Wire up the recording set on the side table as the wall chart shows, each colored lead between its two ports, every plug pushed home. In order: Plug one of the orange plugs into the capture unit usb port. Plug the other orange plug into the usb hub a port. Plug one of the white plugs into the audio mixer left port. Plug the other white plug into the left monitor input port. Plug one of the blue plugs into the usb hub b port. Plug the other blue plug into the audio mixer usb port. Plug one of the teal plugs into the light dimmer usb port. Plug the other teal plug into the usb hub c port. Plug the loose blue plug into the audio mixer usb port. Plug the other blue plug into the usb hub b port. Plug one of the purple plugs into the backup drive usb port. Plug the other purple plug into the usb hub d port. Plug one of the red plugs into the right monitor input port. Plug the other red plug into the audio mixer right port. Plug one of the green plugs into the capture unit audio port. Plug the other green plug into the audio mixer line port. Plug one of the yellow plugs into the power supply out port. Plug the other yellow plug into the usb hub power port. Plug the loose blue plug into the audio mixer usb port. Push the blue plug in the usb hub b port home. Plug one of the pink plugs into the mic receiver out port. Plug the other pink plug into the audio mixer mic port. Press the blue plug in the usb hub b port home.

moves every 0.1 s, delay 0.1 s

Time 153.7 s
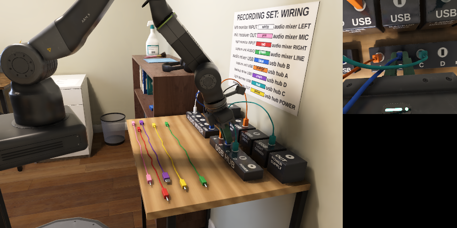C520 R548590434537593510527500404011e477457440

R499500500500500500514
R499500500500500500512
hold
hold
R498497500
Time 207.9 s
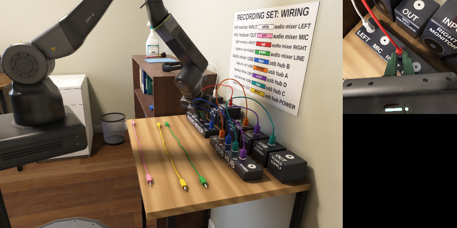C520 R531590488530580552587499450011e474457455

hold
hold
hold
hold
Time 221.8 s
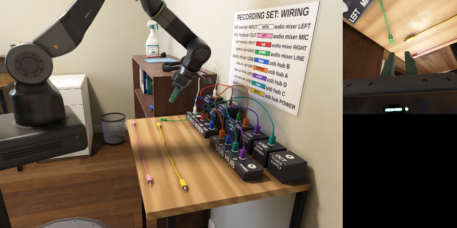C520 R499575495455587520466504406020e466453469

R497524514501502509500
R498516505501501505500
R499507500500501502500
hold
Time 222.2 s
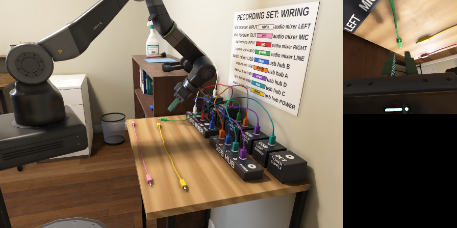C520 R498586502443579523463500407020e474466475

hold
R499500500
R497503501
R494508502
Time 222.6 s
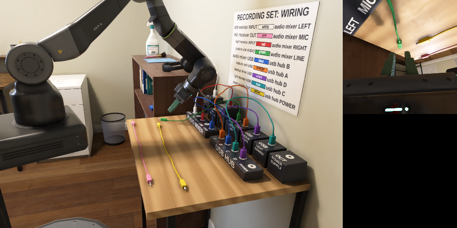C520 R498586502443579523462500407020e474467475

R489514504
R484520506
R482522507
R486518505
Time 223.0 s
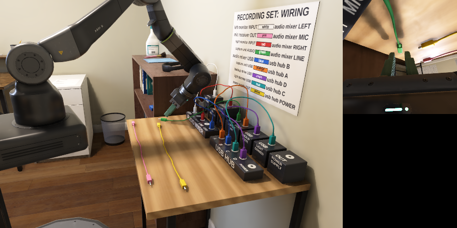C520 R493593504443579523462499407020e475469477

R491511503
R495505501
R498501500
hold
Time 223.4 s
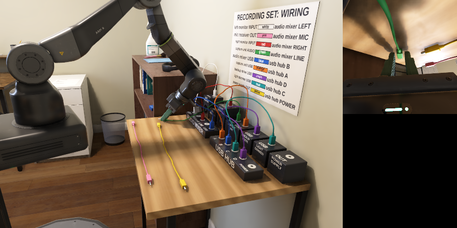C520 R490598505443579523462500407020e475472480

R500499500500500500480
hold
hold
hold
hold
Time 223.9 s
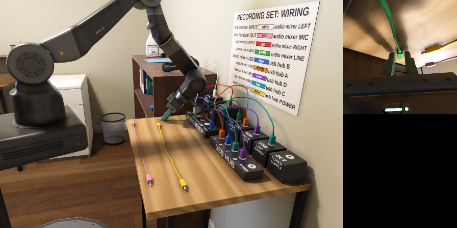C520 R490598506443579523462499407016e475472480

hold
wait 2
R499493499500500499500
R499484499500499497500
R499470500499499495500
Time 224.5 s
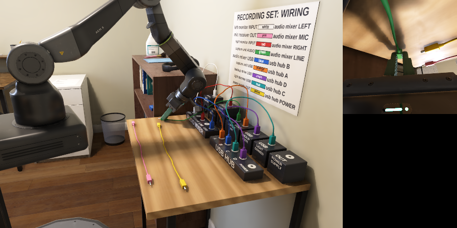C520 R490596505443579523462500407011e475471480

R498459499498500492500
R495448496496499486500
R491442492494499479500
R489440487492498472500
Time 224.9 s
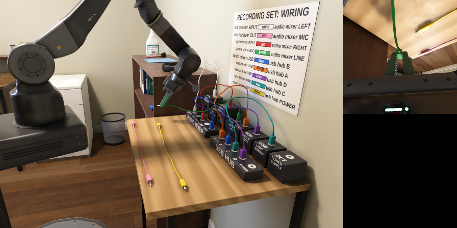C520 R489577504457588519463502407011e463455476

R489442480490498469500
R494446471490498468500
R500452463490498469500
R509462456490499472500
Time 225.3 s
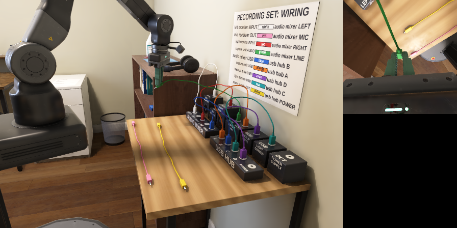C520 R485554494500600505468505406011e432430465

R518472454491499475500
R530486463492499477500
R539497474492499477500
R543506486492499479500
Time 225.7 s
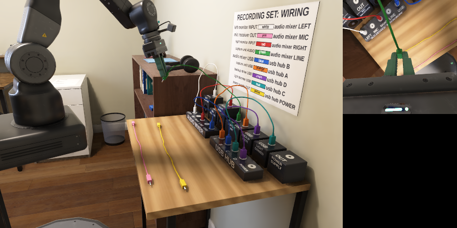C520 R495544478535593494471505404011e418422453

R544511495493499481500
R545514500494499483500
R547519504494499483500
R549523506494499483500
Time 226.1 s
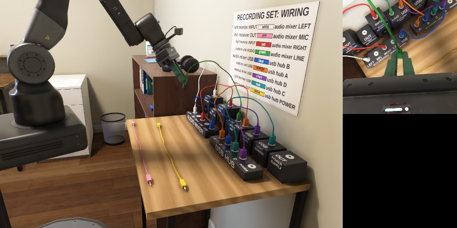C520 R513548476558580485473502404011e430427458

R546530507495499485500
R540536506496499487500
R529542504497499490500
R518545502498500494500
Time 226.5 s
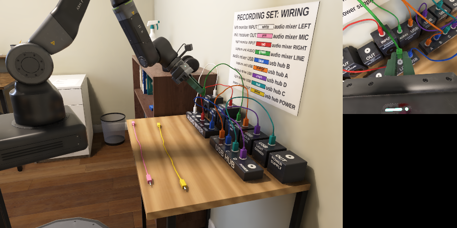C520 R531561479573565480474500403011e452440465

R509545500499500497500
R503543499
R500534499
R499523500
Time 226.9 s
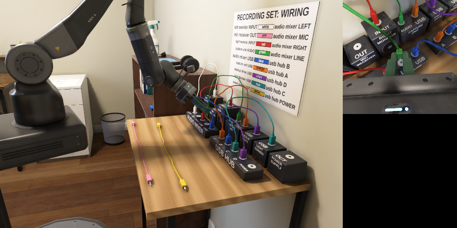C520 R534580479575562480474500403011e468456470

R499512499
hold
hold
hold
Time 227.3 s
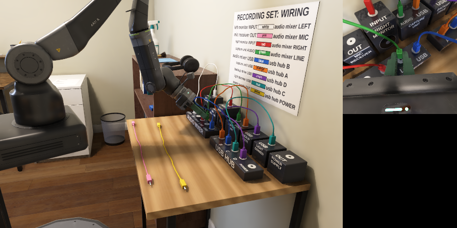C520 R534585479576562480474500403011e472461471

R499500500
R500502500
R500503500
R499504499
R499504499
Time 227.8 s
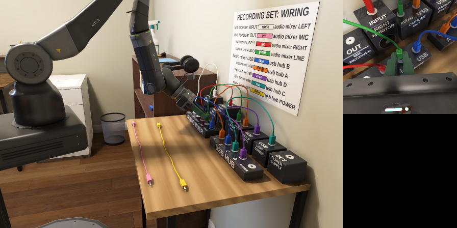C520 R535586479575562480474500403011e472462471

R499505500
R500505500
R500506500
R500506500
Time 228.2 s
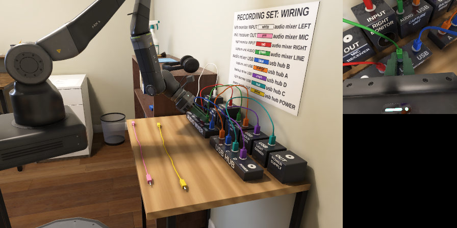C520 R534588479576562480474499403011e474464472

R500508500
R500509500
R500510500
R500509500
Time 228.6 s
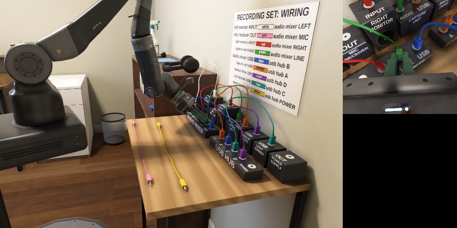C520 R534589479576561479474500403011e475466472

R500500500500500500500
R500500500500500501500
hold
hold
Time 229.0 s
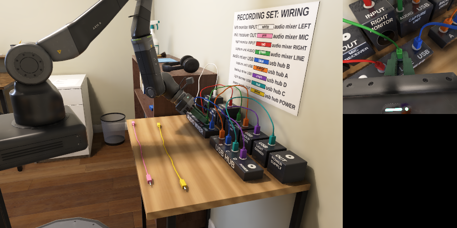C520 R534589479576561479474499403011e475466472

hold
hold
R499499500
hold
hold
hold
R499499500500500500515
R499499500500500500512
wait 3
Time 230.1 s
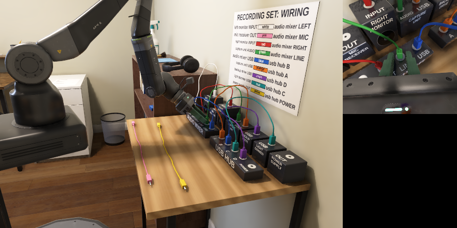C520 R534589479576561479474499403023e474465472

R496497500
R490493502501500501497
R479484504
R467476505499499500500
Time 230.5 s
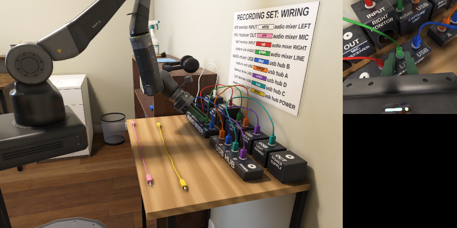C520 R532587480575562480474500403020e473464473

R456474500496498501500
R448479490493496504500
R446487477488494507500
R448494466484492509500
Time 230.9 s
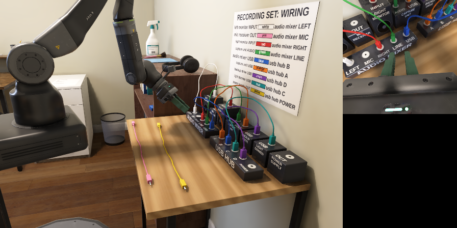C520 R512578478574564479479492403020e462453475

R455499457478488513500
R464501449473484517500
R478502443469481521500
R492504442467479524500
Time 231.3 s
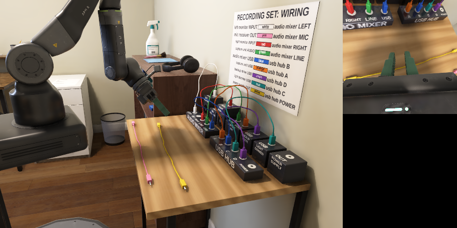C520 R495577459565569470504457410020e458447469

R503505442468478526500
R510505443469477527500
R513505444471477528500
R513506444472477529500
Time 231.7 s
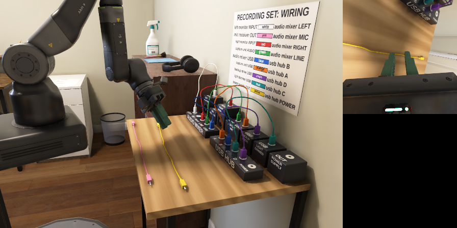C520 R497579435550574456551433446020e463445453

R512506444473476531500
R512505444475476532500
R512504447478477532500
R511504451480479530500
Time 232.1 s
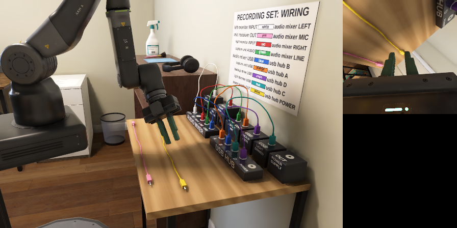C520 R502582411533575443589455493020e469448440

R509506461483482526500
R506508472487486522500
R504509485491490517500
R501509494494493511500
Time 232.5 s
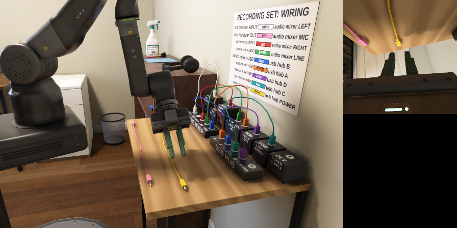C520 R505585396521572434597492522020e474453433

R499506499497496505500
R499502500
hold
hold
R501504496
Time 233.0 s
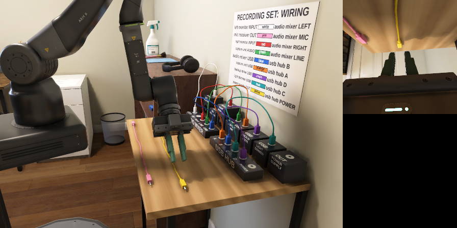C520 R506587396519571432596500527020e477457433

R502510491
R504516484500501500500
R504520480
R504518482
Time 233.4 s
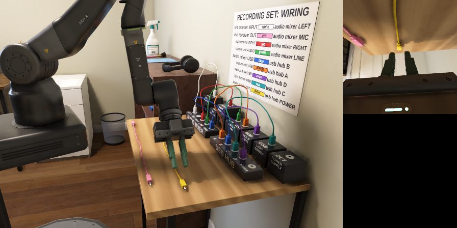C520 R507591392519571432596500527020e480461430

R502512488
R501505494
R500501498
hold
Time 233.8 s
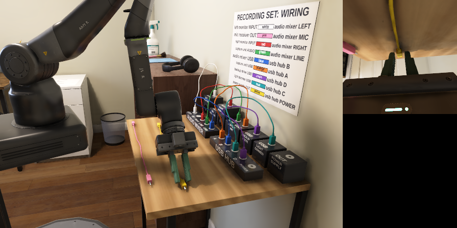C520 R508597386519571432596500526020e484466423

R499499501500500500480
hold
hold
hold
hold
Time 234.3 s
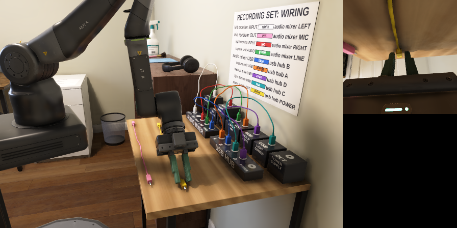C520 R508597386519571432596500526016e484466423

hold
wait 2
R499493500501500499500
R499485500502500499500
R499471501505501498500
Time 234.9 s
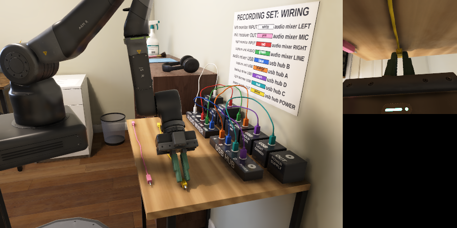C520 R509595386519571433596499526011e483465423

R500459504508503497500
R504451513514504494500
R510450523520506493500
R512456527522506493500
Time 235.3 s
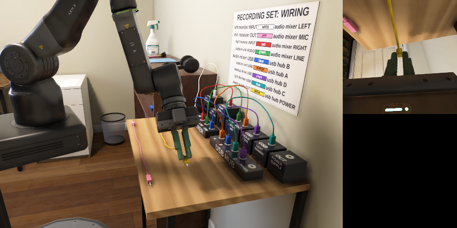C520 R510578390521580444597489521011e470449425

R513465529522506493500
R513471528521507494500
R515473526520507495500
R516476524520507496500
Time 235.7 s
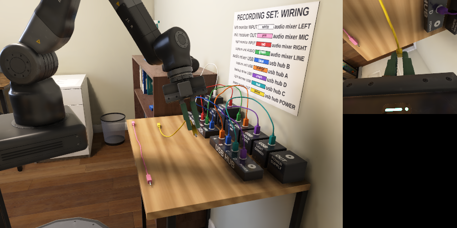C520 R516563401526592469597475506011e453435431

R516478522521506497500
R525480520524507497500
R537482516528509497500
R548487510530510498500
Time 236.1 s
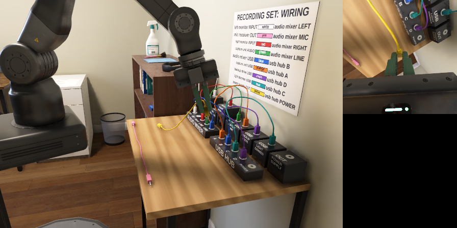C520 R526554410529596497595470487011e447431431

R555494501530509498500
R559503492528508499500
R559510485525507500500
R558513482523506501500
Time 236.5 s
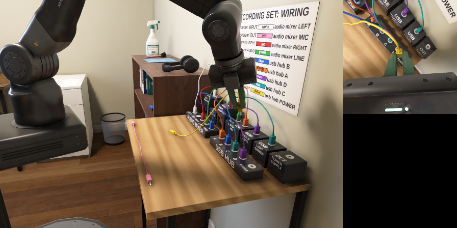C520 R550553410533589532591479464011e460441421

R556514481522506501500
R552519482520506502500
R545528484517505502500
R533536487513504502500
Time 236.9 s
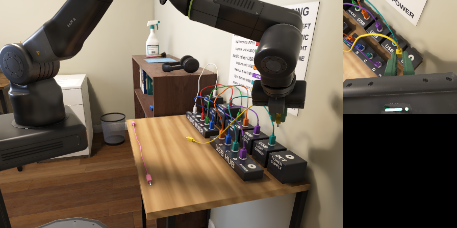C520 R572558403534578552589492454011e478463407

R519541491509503501500
R508538495
R501529498
R498517500
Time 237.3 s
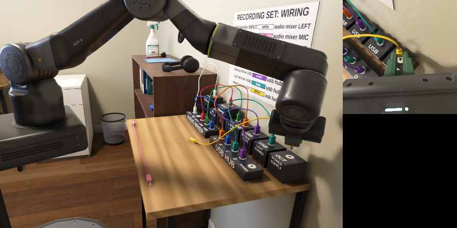C520 R582575399535571561587499451011e488484400

hold
hold
hold
hold
hold
